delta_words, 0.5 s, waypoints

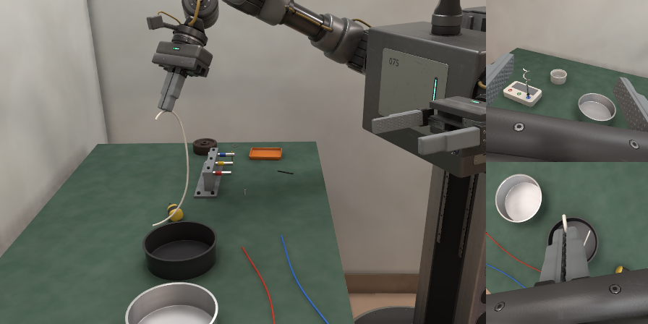R -160 290 956, -34 82 -46, -80 0 60, 2. L 201 240 624, -97 7 -24, -23 13 97, 110. Base. Camera 1435, -1 40 92, 100 3 0

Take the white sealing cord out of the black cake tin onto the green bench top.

R right 94 up 8 away 55 tipnear 3 cw 1 tipleft 2 close 2 L right 0 B500500500
